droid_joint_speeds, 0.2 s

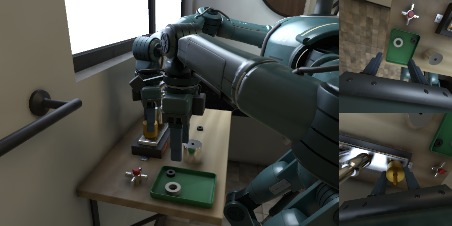R joints 104 -15 -108 61 -67 79 44, 447 145 86, 0 0 -100, -47 88 0, 41. L joints 100 80 -88 131 -81 98 -129, 320 314 129, -1 0 -100, 1 -100 0, 64. Torso joints 344. Base. Camera 229 762 392, 23 -89 -38, -97 -26 1

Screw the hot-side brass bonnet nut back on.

[0.00, 0.00, 0.00, 0.01, 0.00, 0.00, 0.00, 0.72, 0.00, 0.00, 0.00, 0.00, 0.00, 0.00, 0.00, 0.42, 0.000, 0.000, 0.000, 0.00]
